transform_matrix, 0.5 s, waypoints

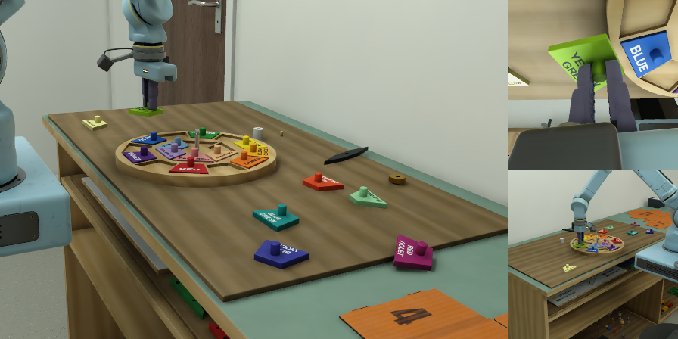R 452 314 855, 0 0 -100, 18 -98 0, 11. Base. Camera 3 -894 1126, 48 82 -31, 87 -50 4
matrix: 0.983 0.183 0.000 0.452 0.183 -0.983 0.000 0.314 0.000 0.000 -1.000 0.855; gripper: 0.011
base: 0.000 0.000 0.000

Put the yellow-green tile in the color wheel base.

matrix: 0.884 -0.468 0.003 0.511 -0.468 -0.884 -0.002 0.262 0.003 0.000 -1.000 0.855; gripper: 0.000
